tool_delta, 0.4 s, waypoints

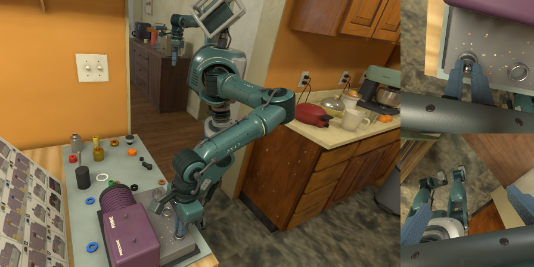R -114 258 1309, 0 100 0, -2 0 100, 110. L 14 510 402, 0 100 0, -51 0 86, 13. Base. Camera 604, 6 47 88, 99 -13 0

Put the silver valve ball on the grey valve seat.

R500500500500500500500 L500500501500500501513 B500500500
